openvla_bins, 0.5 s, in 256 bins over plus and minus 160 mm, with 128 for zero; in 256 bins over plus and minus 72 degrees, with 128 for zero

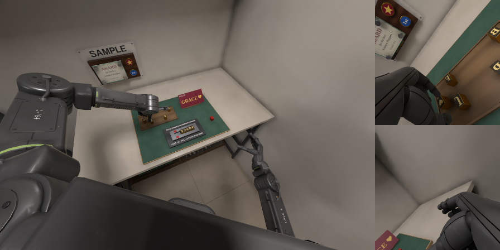R 287 78 623, -62 -57 54, 78 -54 31, 81, tips 13 -10 103, 18 89 104, 3 90 105, -11 90 102, -24 88 86. L -229 -40 717, -19 66 72, 51 70 -51, 18, tips 13 -18 105, 12 -61 105, 5 -36 62, -8 -33 55, -18 -33 50. Base. Camera 625, 0 -59 -81

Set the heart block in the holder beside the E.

128 128 128 128 128 128 255 128 128 128 128 128 128 128 128 128 128 128 128 128 128 128 114 126 136 125 123 129 58 128 128 128 128 128 128 128 128 128 128 128 128 128 128 128 128 128 128
